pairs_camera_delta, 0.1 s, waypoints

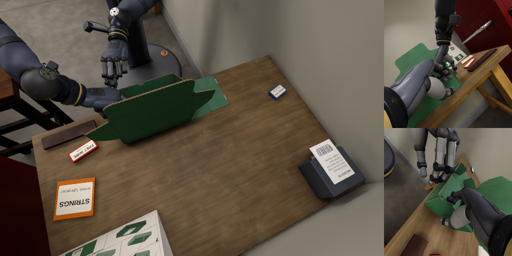R -242 -45 646, 7 57 82, 87 -44 23, 32, tips 15 24 124, 24 72 125, 7 70 125, -10 41 68, -21 39 60. L -262 -149 671, -2 91 42, -5 -42 91, 21, tips 15 -29 124, 23 -64 126, 6 -65 125, -10 -41 66, -21 -39 59. Base. Camera 631, 5 -39 -92

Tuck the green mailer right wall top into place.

R: position x=+1 y=+0 z=-2 rotation rx=+0.2 ry=-0.6 rz=+0.2 grip=-1 thumb thumb_x=+0 thumb_y=+0 thumb_z=+0 index index_x=+0 index_y=+0 index_z=+0 middle middle_x=+0 middle_y=+0 middle_z=+0 ring ring_x=+0 ring_y=+0 ring_z=+5 little little_x=+0 little_y=+0 little_z=+0 | L: position x=+0 y=+2 z=+0 rotation rx=+0.2 ry=-0.1 rz=-0.1 grip=+1 thumb thumb_x=+0 thumb_y=+0 thumb_z=+0 index index_x=+0 index_y=+0 index_z=+0 middle middle_x=+0 middle_y=+0 middle_z=+1 ring ring_x=+0 ring_y=+0 ring_z=+1 little little_x=+0 little_y=+0 little_z=+0 | base forward=+0 left=+0 turn_left=+0.0
